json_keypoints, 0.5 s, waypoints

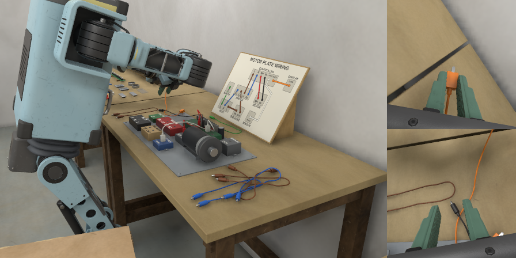R 418 205 104, -10 67 -73, 99 14 -1, 33. L 544 431 87, 83 22 -52, 49 -73 47, 16. Base. Camera -190 -1262 518, 43 83 -35, 89 -46 0
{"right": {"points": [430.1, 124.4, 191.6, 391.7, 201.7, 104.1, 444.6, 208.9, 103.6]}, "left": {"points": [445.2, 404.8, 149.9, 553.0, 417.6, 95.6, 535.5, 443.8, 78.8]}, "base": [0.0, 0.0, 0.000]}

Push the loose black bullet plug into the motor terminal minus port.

{"right": {"points": [439.9, 124.4, 103.8, 387.7, 211.3, 34.2, 439.1, 225.7, 34.2]}, "left": {"points": [445.5, 404.8, 150.0, 549.5, 423.4, 92.1, 539.7, 438.1, 82.7]}}
